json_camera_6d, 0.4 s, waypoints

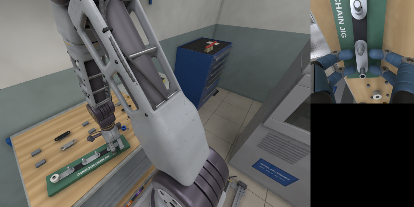R -202 209 630, 0 76 65, -59 -53 62, 28, tips 18 -23 129, 18 21 130, -18 21 130, -18 -21 130. Base. Camera 604, 0 -76 -65
{"arm": {"position": [-0.202, 0.209, 0.630], "rotation": [-0.809, 0.379, -0.449, -0.587, -0.525, 0.616], "gripper": 0.028, "thumb": [0.018, -0.023, 0.129], "index": [0.018, 0.021, 0.130], "middle": [-0.018, 0.021, 0.130], "ring": [-0.018, -0.021, 0.130]}, "base": [0.000, 0.000, 0.000]}

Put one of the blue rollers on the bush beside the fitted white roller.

{"arm": {"position": [-0.193, 0.163, 0.635], "rotation": [-0.808, 0.379, -0.450, -0.589, -0.525, 0.615], "gripper": 0.036, "thumb": [0.018, -0.027, 0.131], "index": [0.018, 0.027, 0.131], "middle": [-0.018, 0.027, 0.131], "ring": [-0.018, -0.027, 0.131]}, "base": [0.000, 0.000, 0.000]}
